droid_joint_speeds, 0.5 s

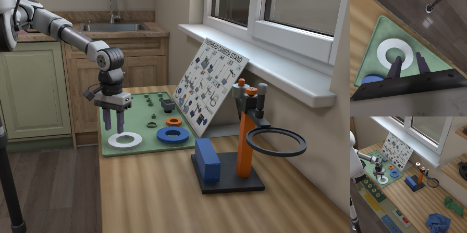R joints -102 92 113 139 106 74 -98, 484 173 48, -1 0 -100, -86 51 0, 38. Torso joints 682. Base. Camera 630 -788 492, 5 92 -39, 100 -5 1

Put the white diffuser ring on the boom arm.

[0.01, -0.07, 0.13, -0.06, 0.15, -0.06, -0.02, 0.65, 0.000, 0.000, 0.000, 0.000]
